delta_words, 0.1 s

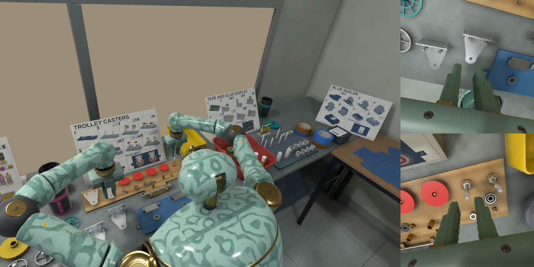R -49 830 968, 0 100 1, 84 0 54, 22. L -273 751 611, 1 100 -1, 84 0 55, 18. Base. Camera 926, 6 58 81, 99 -10 0

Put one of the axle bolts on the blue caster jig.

R left 1 down 20 away 3 L right 0 tipaway 0 B500500500
